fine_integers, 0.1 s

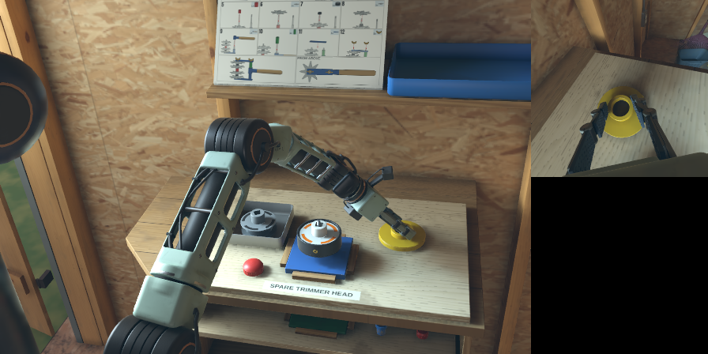R 776 -97 58, 53 -41 -75, -61 -79 0, 51. Camera -363 -487 940, 71 48 -52, 52 -85 -8
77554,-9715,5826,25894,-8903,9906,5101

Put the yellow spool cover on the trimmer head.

77287,-9551,6726,25895,-8899,9899,3930
